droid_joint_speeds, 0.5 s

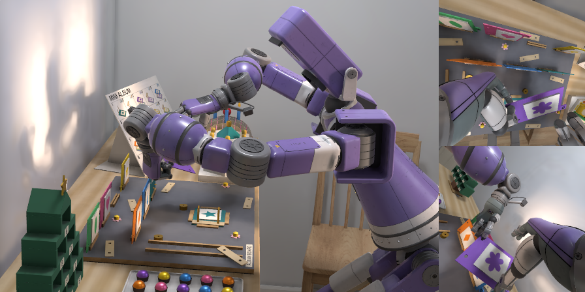R joints 145 28 -96 120 48 -67 66, 541 45 246, 47 0 -88, 73 57 38, 96, tips 15 -12 123, 23 106 124, 6 106 125, -10 40 66. L joints 119 36 -73 63 116 -100 74, 551 118 179, -61 -72 -33, -38 -10 92, 0, tips 17 -39 106, 19 -51 108, 7 -45 63, -10 -43 56. Torso joints 329. Base. Camera 365 1854 763, 4 -96 -28, -100 -5 6

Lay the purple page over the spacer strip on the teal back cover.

[-0.18, -0.16, -0.04, -0.03, -0.22, -0.14, 0.28, 0.00, 0.000, 0.000, 0.000, 0.000, 0.000, 0.000, 0.000, 0.000, 0.000, 0.000, 0.000, 0.000, 0.00, 0.00, 0.00, 0.00, 0.00, 0.00, 0.00, 1.00, 0.000, 0.000, 0.000, 0.000, 0.000, 0.000, 0.000, 0.000, 0.000, 0.000, 0.000, 0.000, 0.000, 0.000, 0.000, 0.000]
